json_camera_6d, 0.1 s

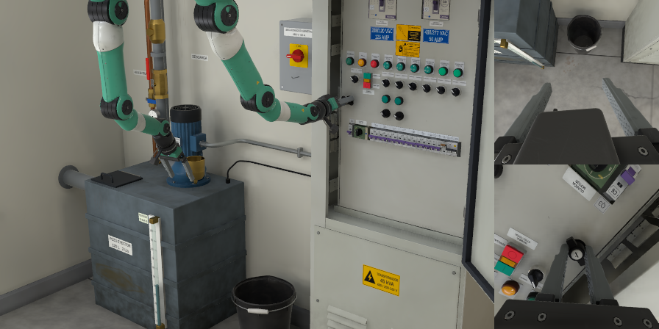R 350 -224 2578, 65 -24 72, -64 35 69, 24. L -242 42 2710, 27 71 65, 85 14 -50, 80. Base. Camera 1769, -2 -95 -30
{"right": {"position": [0.350, -0.224, 2.578], "rotation": [0.419, 0.905, -0.074, -0.638, 0.351, 0.686], "gripper": 0.024}, "left": {"position": [-0.242, 0.042, 2.710], "rotation": [0.448, -0.690, 0.568, 0.853, 0.140, -0.502], "gripper": 0.080}, "base": [0.000, 0.000, 0.000]}

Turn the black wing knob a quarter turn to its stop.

{"right": {"position": [0.350, -0.224, 2.577], "rotation": [0.245, 0.964, 0.100, -0.723, 0.113, 0.682], "gripper": 0.000}, "left": {"position": [-0.242, 0.042, 2.710], "rotation": [0.448, -0.690, 0.568, 0.853, 0.140, -0.503], "gripper": 0.080}, "base": [0.000, 0.000, 0.000]}
